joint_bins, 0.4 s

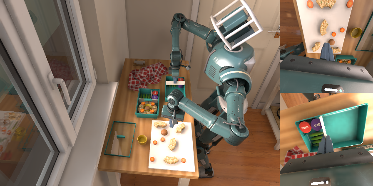R joints 109 22 -111 118 -76 70 90, 334 -43 75, -6 0 -100, 0 100 0, 3. L joints 87 84 -73 115 -85 102 -70, 365 398 152, 1 0 -100, 98 -20 1, 0. Torso joints 416. Base. Camera 438 1136 1099, 9 -71 -70, -100 -10 -3

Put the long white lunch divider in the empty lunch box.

128 128 124 135 114 121 137 0 128 128 128 128 128 128 128 1 128 128 128 128
